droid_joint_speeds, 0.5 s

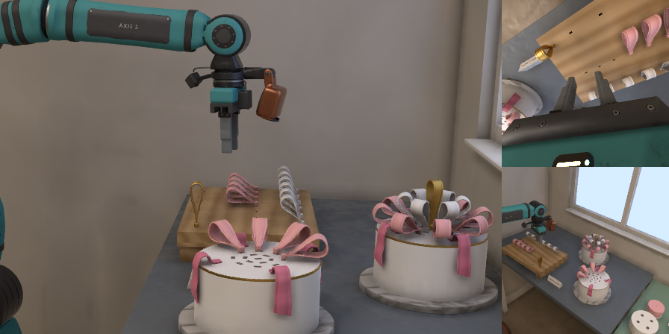R joints 27 -5 99 -1 84 6, 550 -255 221, 3 -3 -100, 55 83 -1, 33. Base. Camera 38 -1865 521, 32 93 -20, 95 -32 3

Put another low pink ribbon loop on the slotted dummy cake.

[-0.32, 0.00, 0.24, 0.00, -0.26, -0.02, 0.70, 0.000, 0.000, 0.000]
